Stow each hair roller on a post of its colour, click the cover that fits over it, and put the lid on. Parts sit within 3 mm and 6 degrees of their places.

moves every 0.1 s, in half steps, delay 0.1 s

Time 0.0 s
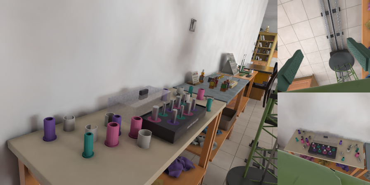C516 R639504294500600500420500560104e671348356

hold
B501500497
B504500488
B507500477
B511500465
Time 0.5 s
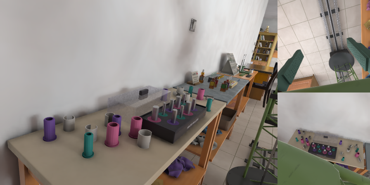C516 R632504296500600500422500563104e665348357

B514501454
B517502445
B519502438
B522503432
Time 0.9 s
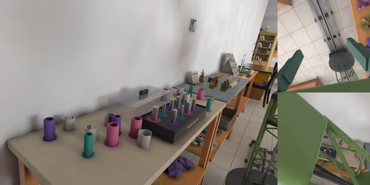C516 R599504310500600500433500574104e642348364

B523504427
B524506424
B523508423
B522509423
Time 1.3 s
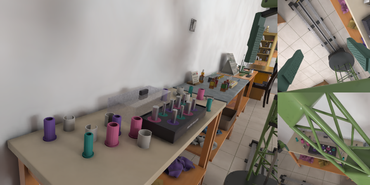C516 R558504336500600500452500588104e612348380

B521510426
B520510431
B517510438
B514510445
